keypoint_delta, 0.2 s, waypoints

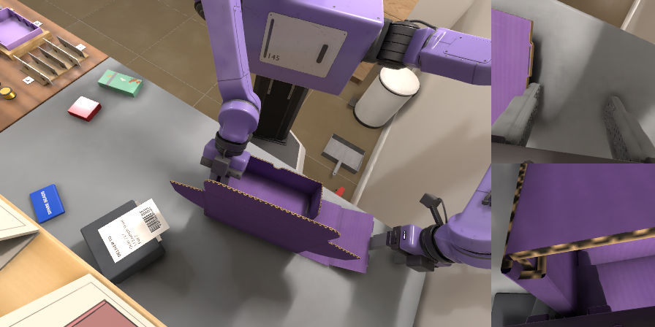R -4 587 226, -20 84 -51, 93 0 -36, 13. L 397 588 99, -15 99 6, 92 16 -35, 69. Base. Camera 618, 10 88 46, 99 -12 0

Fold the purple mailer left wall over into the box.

R501501499516501495492500504 L491484503454507518455468517 B500500500
